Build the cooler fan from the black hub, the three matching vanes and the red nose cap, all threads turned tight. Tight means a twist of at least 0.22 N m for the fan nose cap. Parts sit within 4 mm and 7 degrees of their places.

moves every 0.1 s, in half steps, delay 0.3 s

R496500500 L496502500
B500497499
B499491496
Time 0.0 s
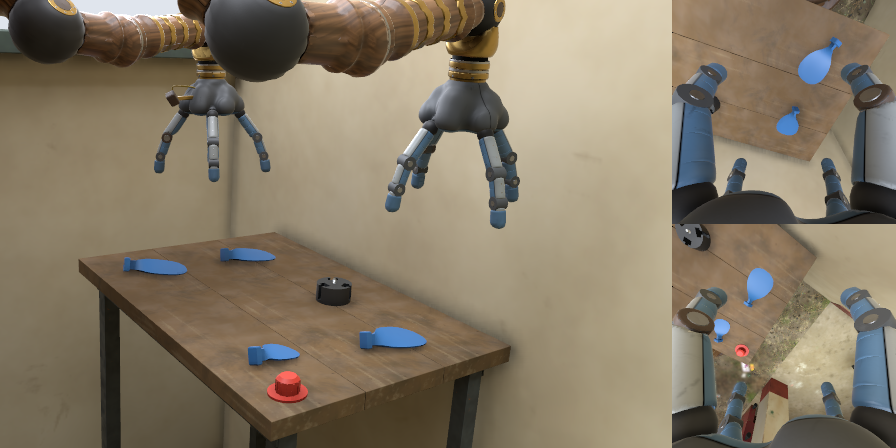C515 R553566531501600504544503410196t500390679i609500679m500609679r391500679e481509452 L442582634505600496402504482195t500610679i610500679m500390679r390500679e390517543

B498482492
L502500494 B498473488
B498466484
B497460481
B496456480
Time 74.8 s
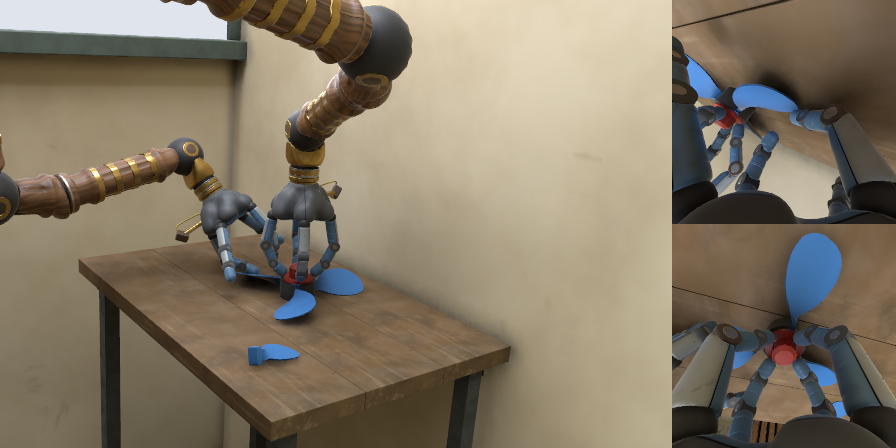C515 R491626607500600500514500401046t500467678i532500679m500533678r467500678e515514515 L470633631564575483427566519031t500525679i646500657m500475679r357500660e351593569

R500500498502504500500t500504500i495500500m500496500r504500500
R500502496502512500500t500504500i495500500m500496500r504500500
R500502496500532500500t500504500i500499500m500501500r504500500e502492502
R500504498500556500500t500502499i496500498m500496498r504500498
R498504498500578500500t500507496i488501494m499489495r511499495e498542482
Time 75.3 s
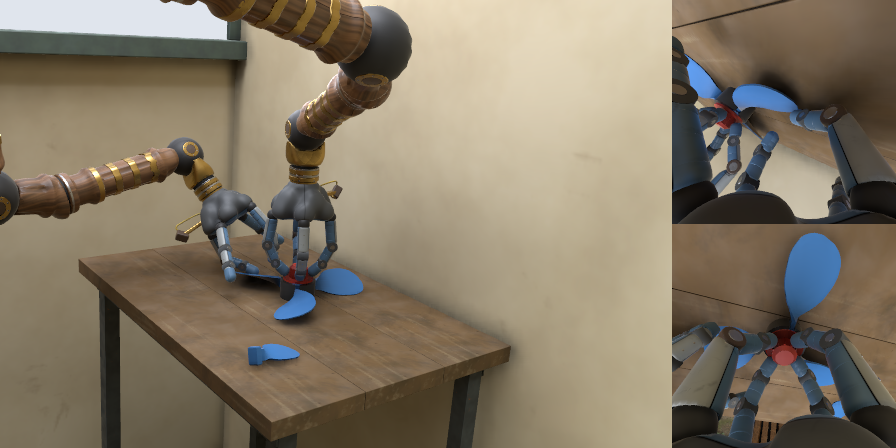C515 R491626607500600500512500401034t500474679i526500679m500528679r473500679e515514515 L470633631564575483427566519031t500525679i646500657m500475679r357500660e351593569

R498504498500592500500t500511494i481501490m499481491r517499491e493582462
R500504496500598500500t500512493i480501489m499480490r518499490
R502502496500598500500t500511494m499481491
R500502498500598500500i481501490m499482491
R498502500500598500500r517499491
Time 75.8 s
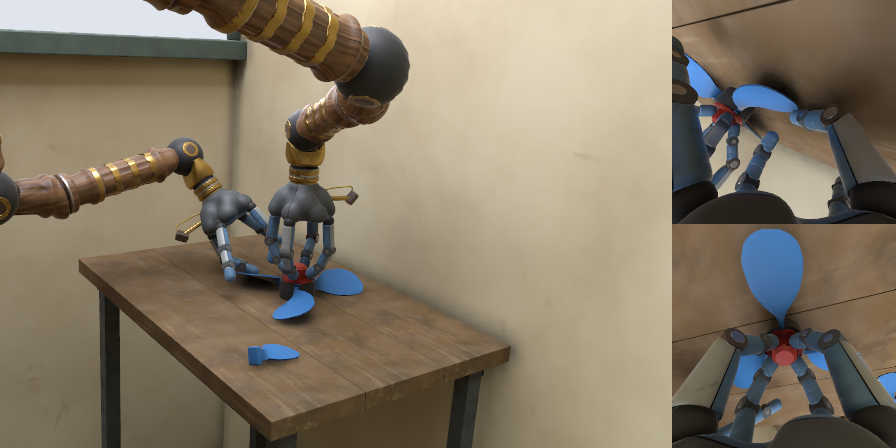C515 R491626607500600500456500410031t500476678i525500679m501526678r475501678e514523511 L470633631564575483427566519031t500525679i646500657m500475679r357500660e351593569

R500502500500598498500
R500502498500598498500
R500502498502598500500e496514494
R500502496502598500500
R500502498500598500500
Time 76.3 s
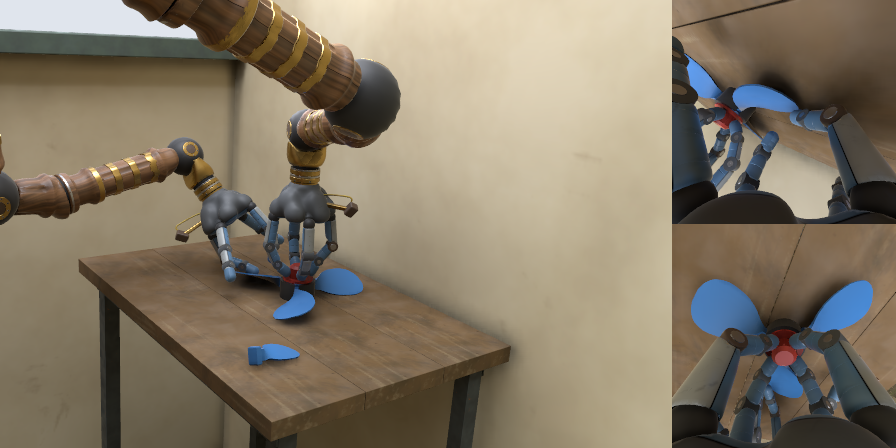C515 R491626607500600499402500482030t500476678i524500678m500525678r475500678e512532508 L470633631564575483427566519031t500525679i646500657m500475679r357500660e351593569

R500502498500598500500e492516500 Lt500499500
R498502498500598500500
R500502498500598500500
R500502498500598500500e490516498
R500502496500598498500
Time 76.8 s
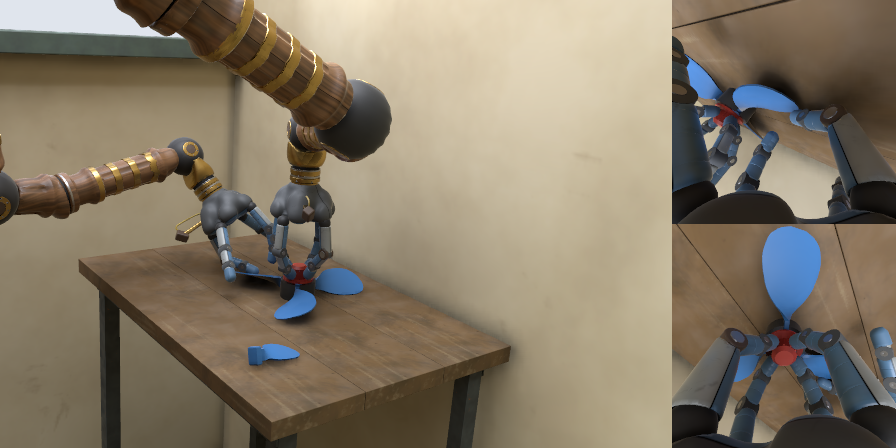C515 R491626607500600500427500568030t500476678i524500678m500525678r475500678e509539506 L470633631564575483427566519031t500525679i646500657m500475679r357500660e351593569

R500502498500600500500 Lt500501500
R500502498500600500500e486518500
R500502498500602500500
R500502498500602500500
R498502496500602500500e482518500
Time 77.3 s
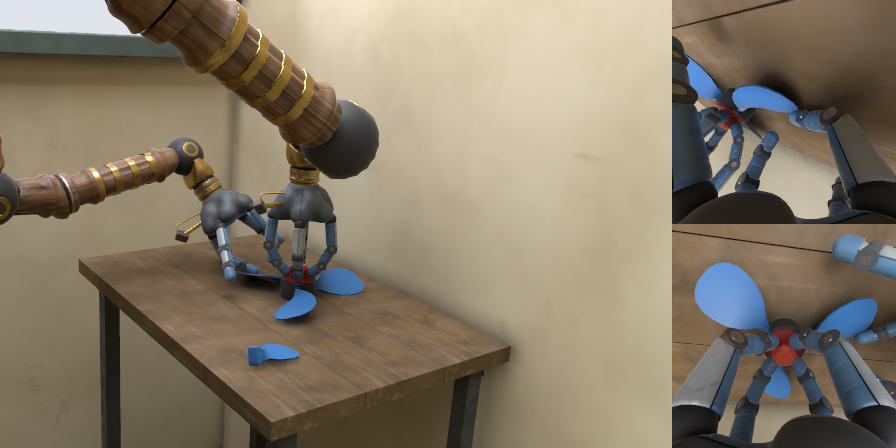C515 R491626607500600500511500599030t500476678i524500678m500525678r475500678e505546504 L470633631564575483427566519030t500525679i646500657m500475679r357500660e351593569

R498502496500602498500
R500502498500602498500i482502490m500482491
R500502498500602500500e480520503
R500502498500602500500
R500502498500600500500e484512504
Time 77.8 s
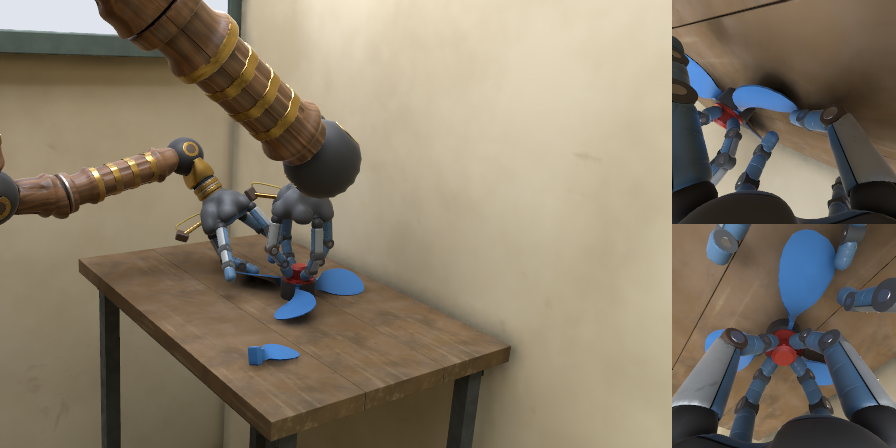C515 R491626607500600500588500547030t500476678i524500678m500525678r475500678e499553503 L470633631564575483427566519031t500525679i646500657m500475679r357500660e351593569

R500502498500592500500e490504504
R498502496500578498500
R498502496500546498500
R498502498502516500500
hold
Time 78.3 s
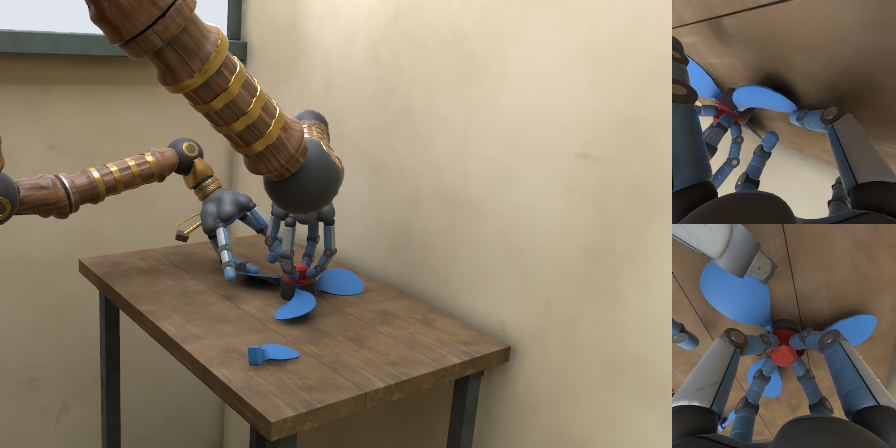C515 R491626607500600500593500464030t500476678i524500678m500525678r475500678e493559502 L470633631564575483427566519031t500525679i646500657m500475679r357500660e351593569

hold
R500500498500498500500t500506497i491501496m500491496r509500496
Rt500501500i499500500m500499500r501500500
R500500498500496500500t500499500i501500500m500501500r499500500
R500500498500492500500t500498500i501500500m500501500r499500500
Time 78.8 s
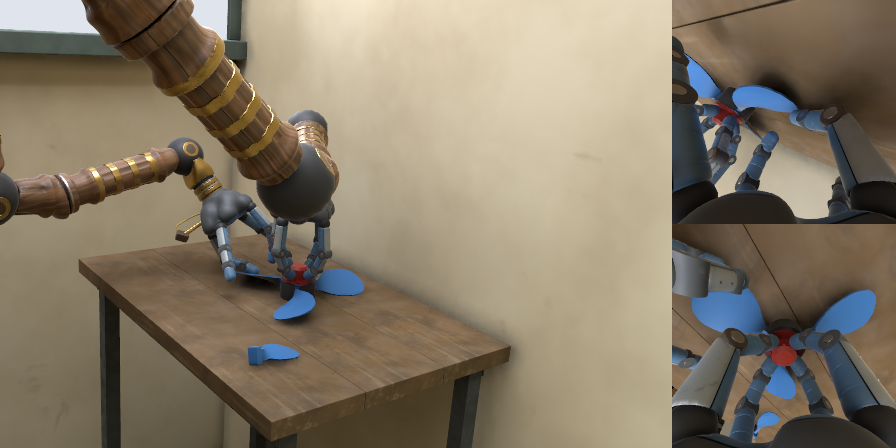C515 R491626607500600500579500438030t500476678i524500678m500525678r475500678e491561502 L470633631564575483427566519031t500525679i646500657m500475679r357500660e351593569

R500500498500478500500t500498499i502500499m500502499r498500499e516484504
R500500498500460500500t500497499i502500499m500502499r498500499
R500500498500432500500t500495500i506500500m500505500r495500500
R500500498500408500500e530468503
R500500498502398502500t500497501
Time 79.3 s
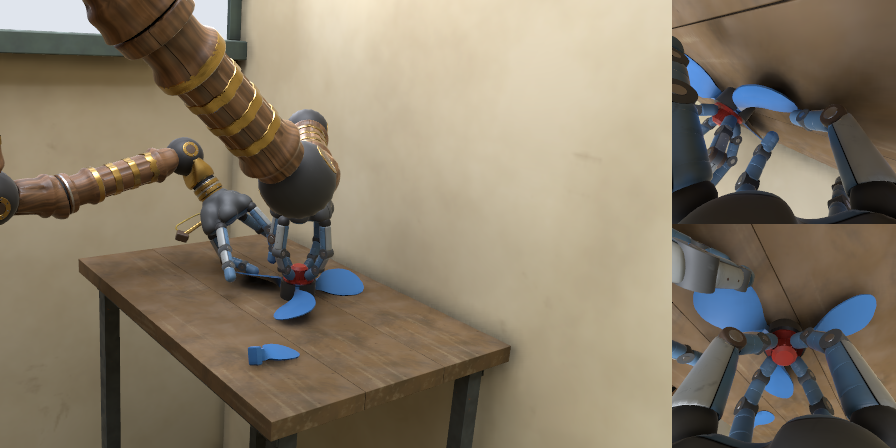C515 R491626607500600500584500446035t500473678i526500679m500528679r472500678e493560502 L470633631564575483427566519031t500525679i646500657m500475679r357500660e351593569

R500500496500398502500t500498501
R500502496500398500500e530464509
R500500498500400500500
R500500498500402502500
R500500498500402502500e526464509
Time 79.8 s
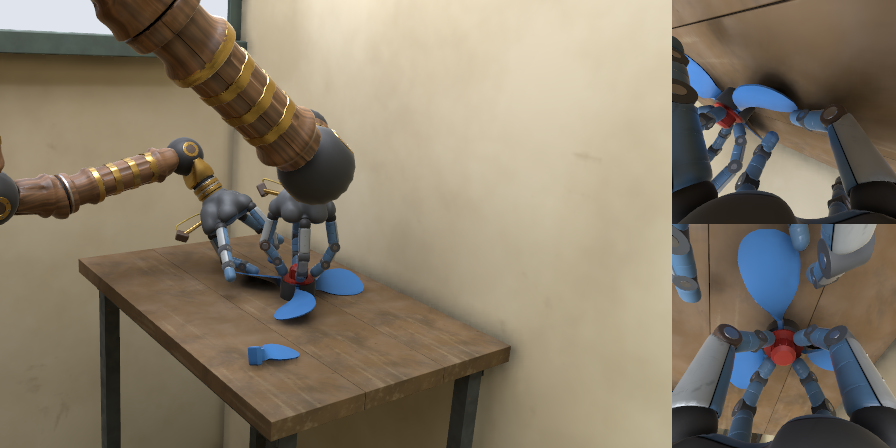C515 R491626607500600500597500525045t500468678i532500679m500532679r468500679e499554503 L470633631564575483427566519031t500525679i646500657m500475679r357500660e351593569

R500500498500402500500
R500500498500402500500
R500500498500402500500e522464511
R500500498500400500500
R500500498500400500500
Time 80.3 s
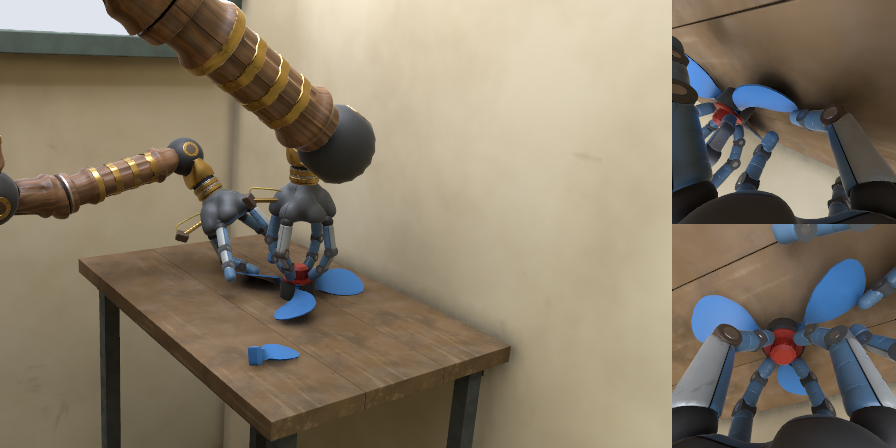C515 R491626607500600500537500593046t500467679i532500679m500533679r468500679e505547504 L470633631564575483427566519031t500525679i646500657m500475679r357500660e351593569

R500502496500402502500e518464510
R502500496500402502500
R502500498500402500500
R498500498500402500500e514462514
R498500498500402500500e518452516
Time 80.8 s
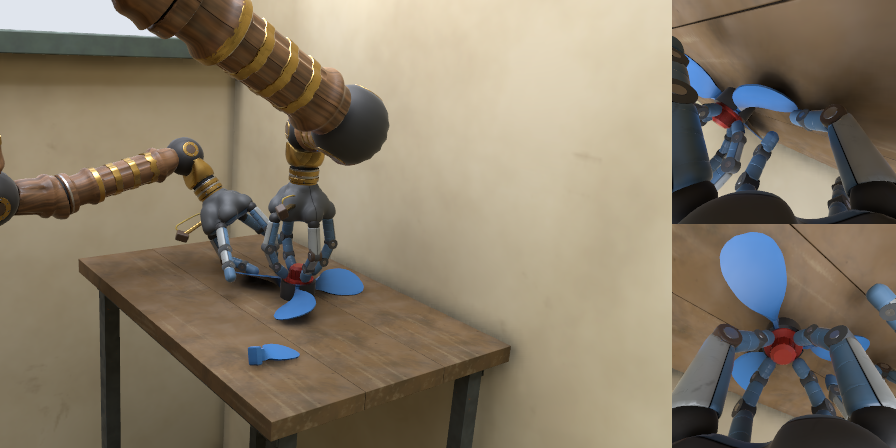C515 R491626607500600500454500589046t500467679i532500679m500533679r467500679e509539506 L470633631564575483427566519031t500525679i646500657m500475679r357500660e351593569

R500500498500402500500
R500500496500402500500
R500498498500404500500e510468508
R500500498500404500500
R500500498500406500500
